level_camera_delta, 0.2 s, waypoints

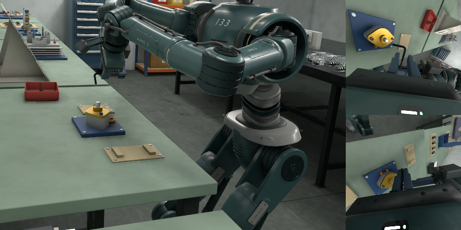R -127 261 1240, 27 71 -66, 27 -71 -65, 4. L -170 250 1210, -26 71 65, -26 -70 66, 22. Base. Camera 417, 2 29 96, 100 -7 0

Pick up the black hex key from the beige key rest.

R493500496505500503496 L510483476497501499500 B500500500
